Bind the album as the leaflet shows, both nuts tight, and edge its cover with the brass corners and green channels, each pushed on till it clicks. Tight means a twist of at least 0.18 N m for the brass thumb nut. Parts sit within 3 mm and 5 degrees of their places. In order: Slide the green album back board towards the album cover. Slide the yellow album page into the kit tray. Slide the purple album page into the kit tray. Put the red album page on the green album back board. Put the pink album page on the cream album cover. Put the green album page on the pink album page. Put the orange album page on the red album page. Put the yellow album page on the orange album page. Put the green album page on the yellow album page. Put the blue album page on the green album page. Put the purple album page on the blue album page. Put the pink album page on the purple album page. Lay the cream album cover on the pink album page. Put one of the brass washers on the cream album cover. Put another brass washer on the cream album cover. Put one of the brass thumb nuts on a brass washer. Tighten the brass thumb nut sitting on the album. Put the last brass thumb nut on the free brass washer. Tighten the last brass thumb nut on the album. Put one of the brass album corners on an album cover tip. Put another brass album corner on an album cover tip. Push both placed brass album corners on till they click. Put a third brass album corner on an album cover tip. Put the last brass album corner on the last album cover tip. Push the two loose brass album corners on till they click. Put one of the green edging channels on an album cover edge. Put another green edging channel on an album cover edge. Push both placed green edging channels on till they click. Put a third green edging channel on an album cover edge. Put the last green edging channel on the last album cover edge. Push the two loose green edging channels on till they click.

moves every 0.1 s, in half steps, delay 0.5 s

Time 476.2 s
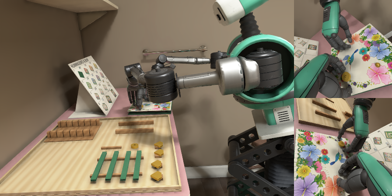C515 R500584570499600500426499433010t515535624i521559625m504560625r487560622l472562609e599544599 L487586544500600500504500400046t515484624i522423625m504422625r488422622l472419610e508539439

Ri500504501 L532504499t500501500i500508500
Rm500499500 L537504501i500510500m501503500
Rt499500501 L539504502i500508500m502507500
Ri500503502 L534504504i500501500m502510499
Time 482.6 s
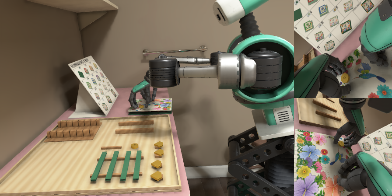C515 R500584570499600500426500433009t515536625i521559626m504560625r487560622l472562609e599544599 L489585544500600500597500475035t515478625i521428625m504428625r488427622l472426610e511531451

hold
hold
Rt501488502 Lt500497500i500501500m500502500r500503500l500501500
Ri500510502 Lt500495500i500503500m500505500r500505500l500504500
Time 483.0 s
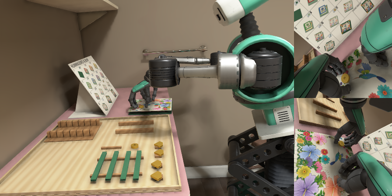C515 R500584570499600500426499433009t515535624i521559625m504560625r487560622l472562609e599544599 L488585544500600500597500475035t515478625i521428625m504428625r488427622l472426610e511531451

Lt500495500r500505500
Lt500495500i500503501m500505500r500505500l500504500
Lt500495500i500503500m500505500r500505500l500505500
Lt500500499i500504500m500505500r500505500l500505500
Ri500511503 Lt500501500i500505500m500505500r500505500l500506500
Li500504500m500505500r500505500l500506500
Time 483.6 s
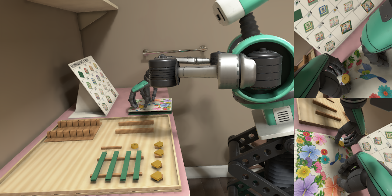C515 R500584570499600500426499433010t515534624i521559625m504560625r487560622l472562609e599544599 L488585544500600500597500475028t515474625i521431625m504432625r488432622l472429610e511531451

Li500505500m500505500r500505500l500506500
Rt501489503 Li500505500m500505500r500505500l500506499
Lt501491498i500504499m500502499r500503500l500503499
Ri500512502 Lt502476493i499510496m500505497
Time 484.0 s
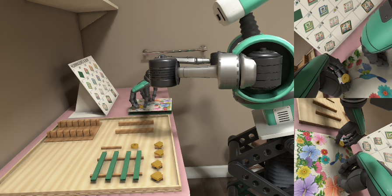C515 R500584570499600500426499433010t515534624i521559625m504560625r487560622l472562609e599544599 L488585544500600500597500475022t515473624i521435625m504438625r488438622l472435610e511531451

Rt501489502i500512502 Lt504464485i499517493m501508495
Lt505460481i499521491m501511495
Li499522490m501512494
Lt506460480i498524490m500514494r500501500l500502500
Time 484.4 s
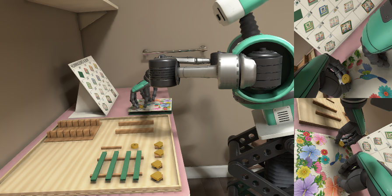C515 R500584570499600500426499433009t515535624i521559625m504560625r487560622l472562609e599544599 L488585544500600500597500475019t515473625i521438626m504441626r488444622l472442609e511531451

hold
hold
L495504503
L495504503499502497500
L495504503499514497500
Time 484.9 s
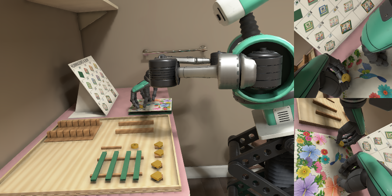C515 R500584570499600500426499433010t515535624i521560625m504560625r487560622l472562609e599544599 L488585543500600500597500475015t514469624i523438625m504441625r488444622l472442609e511531450

Ri501510502 L495504503500526500500
Ri501510503 L495502503500532500500e491496474
L495502503500534500500
Rt501488503i501509503 L495502503500534500500
L496502505501534498500t502461480i499526489m502510495
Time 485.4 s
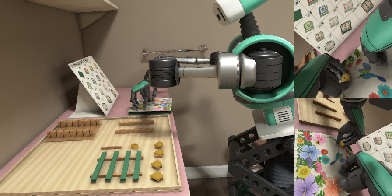C515 R500584570499600500426499433010t515535624i521560625m504560625r487560622l472562609e599544599 L489585544501600500596499473014t514469624i521437625m503442625r488445622l472444609e511531450

L496502505501534498500
Rt500489502 L496502505500536500500
L498502506500536500500
L498502506501532498500e497498484
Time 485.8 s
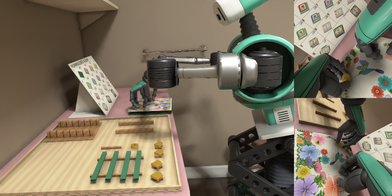C515 R500584570499600500426499433010t515534624i521559626m504560625r487560622l472562609e599544599 L488585543500600500587500451014t518469624i521437626m503444625r488445622l472444609e509531444

Ri500511502 L498502506501520498500t499461480
hold
Rt500489501 L498502506
hold
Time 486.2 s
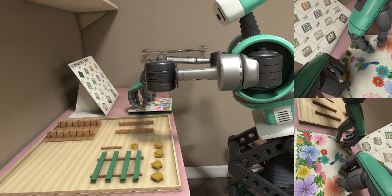C515 R500584570499600500426499433010t516534625i521559626m504560625r487560622l472562609e599544599 L488585543500600500573500431014t519469624i523437626m504444625r488445622l472444609e508532440

L498502506500504500500
Rt500490502i501511502 L498502506500514500500
L498502506500524500500t498461481i497526488
Rt500491502i501512502 L498502506499528497500
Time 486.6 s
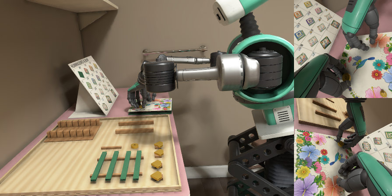C515 R500584570499600500426499433010t515534625i521559626m504560625r487560622l472562609e599544599 L488585543500600500564500423014t519469624i523437626m504443625r488445622l472444609e508531438

L498502506501526498500
Ri500511502 L498502506500518500500
hold
Rt499491502
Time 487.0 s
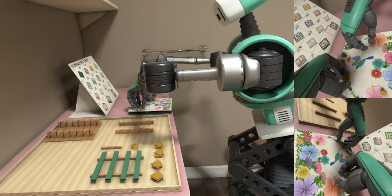C515 R500584570499600500426499433011t515533624i521559625m504560625r487560622l472562609e599544599 L488585543500600500559500419014t519469624i523437626m504443625r488445622l472444609e508532438

Ri500510503 Lt497461480
L499502504501502498500
L499502504501512498500
L498502506498524499500
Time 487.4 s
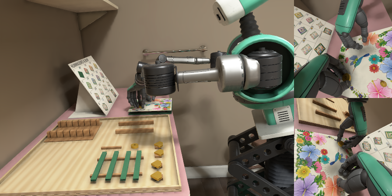C515 R500584570499600500426499433010t515534624i521560625m504560625r487560622l472562609e599544599 L488585543500600500547500411014t518469624i522437626m504443625r488445622l472444609e508533437

Rt500492503 L496502505498528499500
L496500505500528500500
L497500503501518498500
Ri501510502 Lt498461481
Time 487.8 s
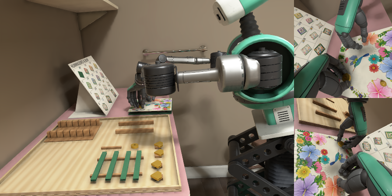C515 R500584570499600500426499433010t515534624i521560625m504560625r487560622l472562609e599544599 L488585543500600500544500410014t517469624i523437626m504443625r488445622l472444609e507534436

Ri501509502 L497502503500502500500
hold
Rt499489501
Ri501508502 Lt498471488i498520492m501508496
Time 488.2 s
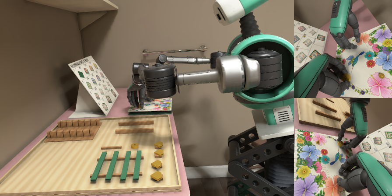C515 R500584570499600500426499433009t515535625i521561626m504560625r487560622l472562609e599544599 L488585543500600500528500404014t517469624i523437626m504443625r488445622l472444609e508535436

Lt498489497i499507498m500503499
Lt500501500i500499500m500499500r500499500l500499500
Ri500509502 Lt500501500i500499500m500499500r500498500l500498500
L499502504t500501500i500498500m500498500r500497500l500497500
Lt499501500i500498500m500498500r500497500l500497500
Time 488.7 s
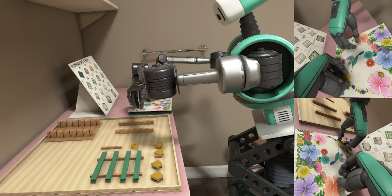C515 R500584570499600500426499433009t516535625i521561626m504560625r487560622l472562609e599544599 L488585543500600500527500404014t517469624i523437626m504443625r488445622l472444609e508535436

Rt499492502 Lt499504499i500495499m500492499r500493500l500493500
Lt498508499i500492499m500488499r500491500l500488501
Lt499506500i499495500m500488500r500490500
L495504503i499498500m500494500r500491500l501491500
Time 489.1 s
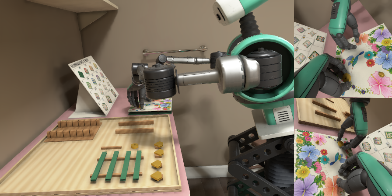C515 R500584570499600500426499433011t515534624i521559625m504560625r487560622l472562609e599544599 L488585544500600500527500404019t517472624i522435626m504441625r488444622l472442609e508535436

hold
Rt499492502 Lt499499500
hold
Lm500500501
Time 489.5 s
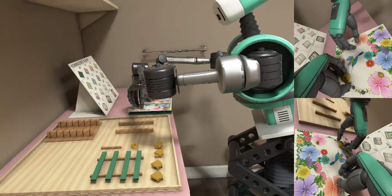C515 R500584570499600500426499433010t515534624i521560625m504560625r487560622l472562609e599544599 L488585544500600500527500404028t516476624i522430625m504434625r488437622l472435609e508535436

Ri501508503
L497500501t500501500i500499500m500499500r500498500l500498500
L496476492m500499500e497482491
Rt498493502 L494454479498502499500e495472477
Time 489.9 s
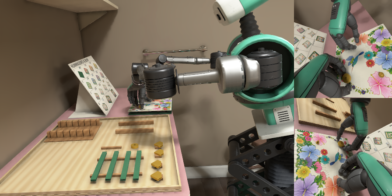C515 R500584570499600500426499433010t515534624i521560625m504560625r487560622l472562609e599544599 L488585544500600500527500404035t515478624i521428625m504428625r488428622l473426609e508535436

L492462445498506499500e493482443
Rt498494502i500510502 L492482413501510498500e494498412
L489492396501512498500e501502398
Rt498493501 L487496393499512497500e508504400
Ri501509501 L489498394498510499500e514504402
L489500394498510499500e522506404
